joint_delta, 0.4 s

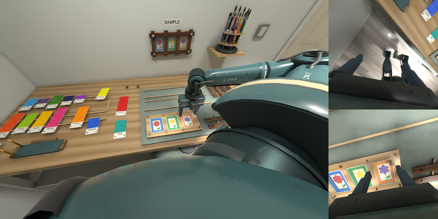R joints 79 94 -97 129 -102 76 67, 294 -383 916, 1 -1 -100, -50 -86 0, 69. L joints 112 66 -86 126 -68 103 -116, 331 252 1129, 0 0 -100, 0 -100 0, 110. Torso joints 429. Base. Head -40 48. Camera 89 -50 1356, 51 -43 -74, -64 -77 0

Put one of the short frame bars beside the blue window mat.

R582390468283571520383467 L494500506500498502500500 B500500500 E501500
